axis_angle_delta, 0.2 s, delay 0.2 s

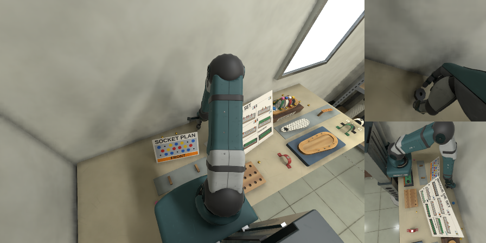R 515 -184 827, -12 9 -99, 88 -45 -15, 23, tips 15 20 124, 16 74 126, 6 43 74. Base. Head -23 52. Camera 10 144 1621, 57 -24 -79, -38 -92 0

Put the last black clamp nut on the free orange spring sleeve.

position: -0.1 0.0 -0.8; rotation: -0.50 -0.86 -0.09 0.1; gripper: 2.4; thumb: 0.0 0.0 0.0; index: 0.0 0.0 0.0; middle: 0.0 0.0 -0.1
head: 0.1 0.1
